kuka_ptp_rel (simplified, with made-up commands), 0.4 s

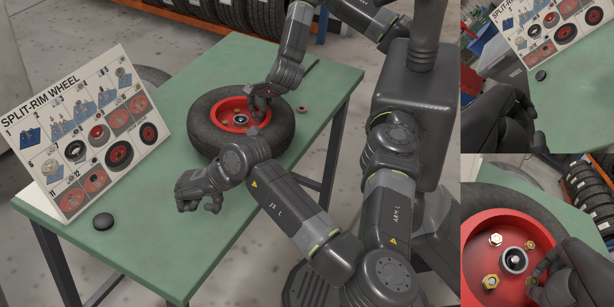R joints 118 11 -112 116 -101 92 -39, 412 -37 81, 0 1 -100, 79 -61 0, 2, tips 15 34 124, 16 59 125, 6 44 66, -10 41 58, -21 41 53. L joints 102 100 -78 126 83 -72 28, 372 421 169, 1 0 -100, -100 0 -1, 9, tips 18 -30 106, 18 -65 108, 6 -43 74, -10 -40 66, -22 -39 59. Torso joints 244. Base. Camera 42 1039 940, 29 -69 -66, -92 -39 0

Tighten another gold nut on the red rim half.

R: PTP_REL {A1 -0.94, A2 -2.42, A3 0.67, A4 -4.12, A5 5.20, A6 4.09, A7 7.40}
R: GRIP(0.0)
R: SET_middle({middle_x 0.0, middle_y 0.1, middle_z -1.9})
R: SET_little({little_x -0.4, little_y 1.2, little_z -1.0})
L: PTP_REL {A1 0.01, A2 0.01, A3 0.02, A4 0.05, A5 -0.01, A6 -0.03, A7 0.04}
L: GRIP(9.6)
